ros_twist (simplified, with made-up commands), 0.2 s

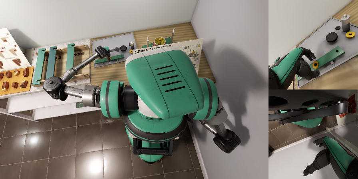R 37 -255 725, -67 -58 -46, 40 23 -89, 96, tips 15 -12 123, 21 106 124, 4 106 125, -13 107 122, -28 104 102. L 468 337 906, 0 0 -100, -97 -24 0, 44, tips 15 -18 125, 23 -76 126, 6 -76 125, -10 -41 66, -22 -39 60. Base. Camera -177 43 1778, 39 9 -91, 4 -100 -8

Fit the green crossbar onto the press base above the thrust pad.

right_twist: {linear: {x: 0.000, y: 0.000, z: 0.000}, angular: {x: 0.00, y: 0.00, z: 0.00}}
right_gripper: {position: 0.096}
right_thumb: {thumb_x: 0.000, thumb_y: 0.000, thumb_z: 0.000}
right_index: {index_x: 0.000, index_y: 0.000, index_z: 0.000}
right_middle: {middle_x: 0.000, middle_y: 0.000, middle_z: 0.000}
right_ring: {ring_x: 0.000, ring_y: 0.000, ring_z: 0.000}
right_little: {little_x: 0.000, little_y: 0.000, little_z: 0.000}
left_twist: {linear: {x: 0.001, y: 0.000, z: -0.048}, angular: {x: 0.00, y: 0.00, z: 0.00}}
left_gripper: {position: 0.035}
left_thumb: {thumb_x: 0.000, thumb_y: -0.030, thumb_z: 0.000}
left_index: {index_x: 0.001, index_y: 0.025, index_z: 0.000}
left_middle: {middle_x: 0.000, middle_y: 0.024, middle_z: 0.000}
left_ring: {ring_x: 0.000, ring_y: 0.000, ring_z: 0.000}
left_little: {little_x: 0.000, little_y: 0.000, little_z: 0.000}
cmd_vel: {linear: {x: 0.000, y: 0.000}, angular: {z: 0.00}}
